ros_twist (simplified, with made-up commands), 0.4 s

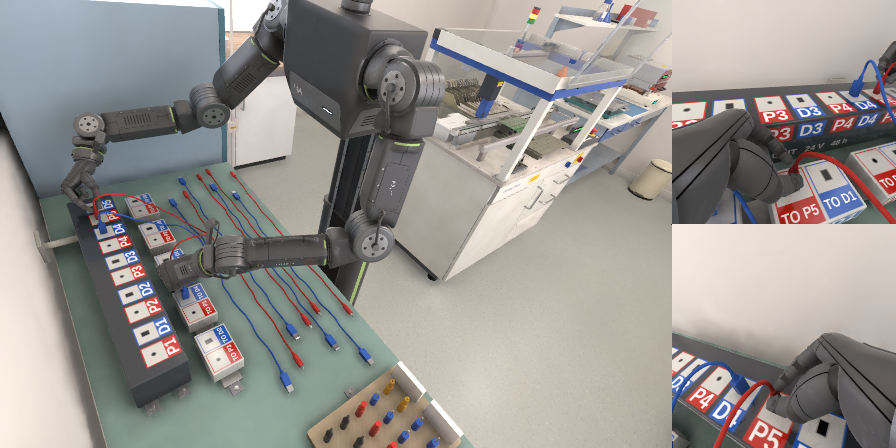R 579 -219 119, -20 72 -67, 98 16 -12, 1, tips 12 28 105, 14 46 105, 6 38 53, -8 37 47, -18 35 43. L 478 4 71, -4 -71 -70, -100 0 5, 6, tips 13 -26 104, 13 -51 105, 5 -37 59, -9 -35 51, -18 -33 46. Base. Camera 611 612 743, -56 -53 -64, -77 61 18

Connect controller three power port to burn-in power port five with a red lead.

right_twist: {linear: {x: 0.001, y: -0.010, z: 0.015}, angular: {x: 0.00, y: 0.00, z: 0.00}}
right_gripper: {position: 0.014}
right_thumb: {thumb_x: 0.000, thumb_y: -0.021, thumb_z: -0.001}
right_index: {index_x: -0.003, index_y: 0.024, index_z: 0.000}
right_middle: {middle_x: 0.000, middle_y: -0.003, middle_z: 0.009}
right_ring: {ring_x: 0.000, ring_y: -0.003, ring_z: 0.008}
right_little: {little_x: -0.001, little_y: -0.003, little_z: 0.005}
left_twist: {linear: {x: -0.002, y: 0.007, z: 0.018}, angular: {x: 0.10, y: -0.01, z: -0.02}}
left_gripper: {position: 0.014}
left_thumb: {thumb_x: -0.001, thumb_y: 0.003, thumb_z: 0.000}
left_index: {index_x: -0.002, index_y: -0.002, index_z: -0.001}
left_middle: {middle_x: 0.000, middle_y: 0.000, middle_z: 0.000}
left_ring: {ring_x: 0.000, ring_y: 0.000, ring_z: 0.004}
left_little: {little_x: 0.001, little_y: -0.001, little_z: 0.004}
cmd_vel: {linear: {x: 0.000, y: 0.000}, angular: {z: 0.000}}
